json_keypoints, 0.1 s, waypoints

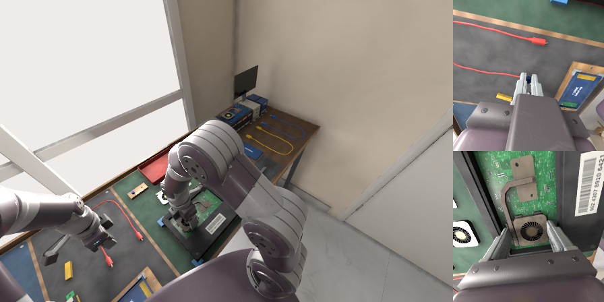R 343 -18 830, 0 0 -100, -92 -40 0, 73. L 345 229 886, 1 0 -100, -92 -40 -1, 11. Base. Camera 15 -34 1488, 64 -30 -71, -43 -91 0
{"right": {"points": [343.2, -18.6, 950.3, 385.4, -0.1, 830.2, 300.2, -36.9, 830.4]}, "left": {"points": [343.4, 229.3, 1005.9, 330.5, 222.9, 885.8, 358.6, 235.3, 886.1]}, "base": [0.0, 0.0, 0.000]}

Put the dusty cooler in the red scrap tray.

{"right": {"points": [343.5, -19.2, 950.3, 381.4, -2.5, 830.3, 305.2, -35.3, 830.4]}, "left": {"points": [344.6, 229.7, 1005.3, 336.1, 225.2, 885.3, 354.4, 233.3, 885.4]}, "base": [0.0, -0.1, 0.000]}
